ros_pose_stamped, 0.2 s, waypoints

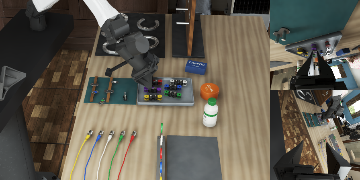R 218 -191 195, 67 53 -52, 72 -32 61, 75. L 578 74 34, 66 13 -74, -7 99 11, 13. Camera 835 -1192 1004, -19 77 -61, 97 24 0
right_pose: {position: {x: 0.2177, y: -0.1915, z: 0.1949}, orientation: {x: 0.651, y: 0.580, z: 0.488, w: 0.031}}
right_gripper: {position: 0.0750}
left_pose: {position: {x: 0.5783, y: 0.0741, z: 0.0335}, orientation: {x: -0.013, y: 0.933, z: 0.066, w: 0.353}}
left_gripper: {position: 0.0130}

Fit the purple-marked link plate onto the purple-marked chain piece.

right_pose: {position: {x: 0.2177, y: -0.1914, z: 0.1948}, orientation: {x: 0.651, y: 0.580, z: 0.488, w: 0.031}}
left_pose: {position: {x: 0.5779, y: 0.0744, z: 0.0329}, orientation: {x: -0.013, y: 0.933, z: 0.066, w: 0.353}}
left_gripper: {position: 0.0210}
